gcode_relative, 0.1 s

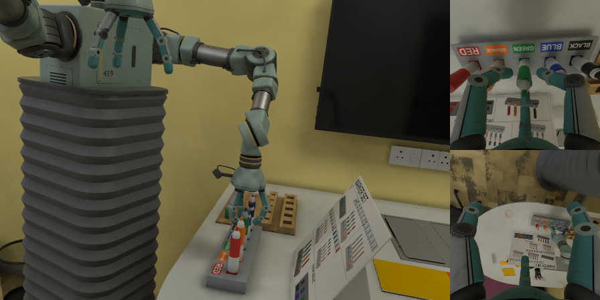R 377 -243 516, 0 0 -100, 0 100 0, 142, tips 0 -82 147, 71 41 147, -71 41 147. L 497 99 122, 0 0 -100, -73 68 0, 46, tips 0 31 146, 27 -16 146, -28 -15 146. Base. Camera 957 -818 534, -50 84 -21, 85 52 9

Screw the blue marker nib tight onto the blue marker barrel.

T2 G91 G1 X-0.8 Y0.1 Z10.3 A0.0 B0.0 C0.0 S46.6
